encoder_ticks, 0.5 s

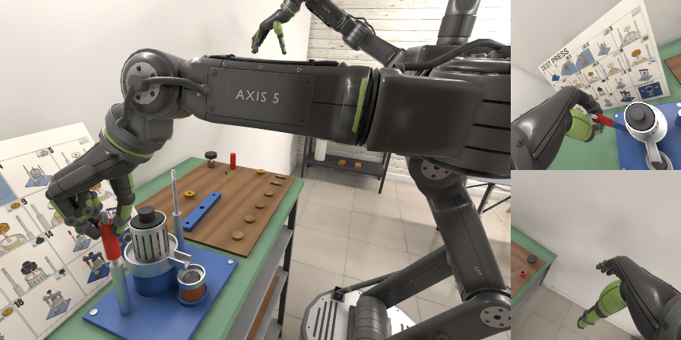R joints 119 43 -85 87 -96 89 -137, 548 -220 415, 0 0 -100, 100 0 0, 96, tips 15 -12 123, 21 106 124, 4 106 125, -13 107 122, -28 104 102. L joints 105 84 -104 79 80 -55 19, 492 600 183, 1 0 -100, -94 -34 -1, 12, tips 14 -32 124, 23 -60 125, 6 -59 125, -10 -43 56, -22 -42 51. Torso joints 455. Base. Camera 193 816 416, 32 -85 -41, -93 -37 4
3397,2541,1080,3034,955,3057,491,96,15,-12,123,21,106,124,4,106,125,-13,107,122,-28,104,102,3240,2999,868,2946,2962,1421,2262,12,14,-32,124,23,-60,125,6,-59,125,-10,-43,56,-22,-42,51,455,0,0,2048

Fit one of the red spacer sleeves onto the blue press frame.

3397,2541,1080,3035,955,3057,491,96,15,-12,123,21,106,124,4,106,125,-13,107,122,-28,104,102,3218,3000,860,2949,2956,1452,2272,0,16,-40,122,23,-54,123,6,-56,124,-10,-43,56,-21,-41,51,455,0,0,2048
